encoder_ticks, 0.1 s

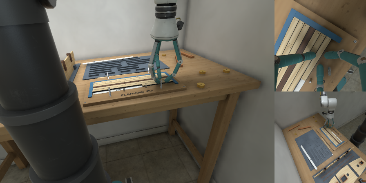R joints 21 82 -71 131 -138 59 61, 202 -313 853, 8 -1 -100, -100 0 -8, 22, tips 0 -18 199, 14 8 199, -15 8 199. Torso joints 527. Base. Camera -242 -130 1070, 86 -17 -49, -23 -97 -6
2286,2985,1241,3535,479,2715,2743,22,0,-18,199,14,8,199,-15,8,199,527,0,0,2048

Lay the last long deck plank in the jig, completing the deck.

2323,2976,1269,3563,543,2765,2684,15,0,-13,199,11,6,199,-12,7,199,527,0,0,2048
